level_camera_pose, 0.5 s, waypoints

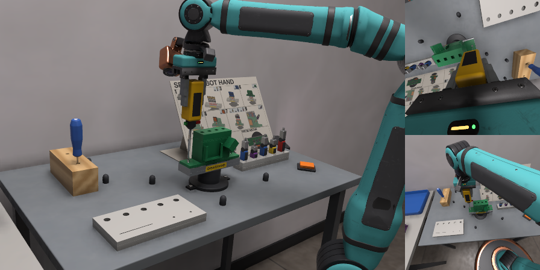R -12 214 1031, -1 100 0, -80 -1 -61, 42. Camera 474, 2 29 96, 100 -7 0
R497554508499600500420499439042

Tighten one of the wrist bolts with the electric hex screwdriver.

R497555508500600500420500439032
